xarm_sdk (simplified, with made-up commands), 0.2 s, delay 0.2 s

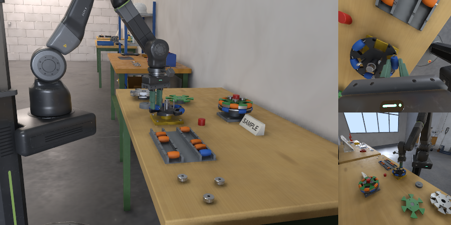R 359 -259 76, -1 0 -100, -98 17 1, 21. Base. Camera -584 -1010 388, 78 56 -27, 59 -80 3
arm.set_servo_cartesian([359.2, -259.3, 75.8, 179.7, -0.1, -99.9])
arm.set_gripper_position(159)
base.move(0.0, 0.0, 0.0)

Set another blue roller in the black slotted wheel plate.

arm.set_servo_cartesian([358.5, -259.0, 70.4, 179.7, -0.2, -99.9])
arm.set_gripper_position(121)
base.move(0.0, -0.1, 0.0)
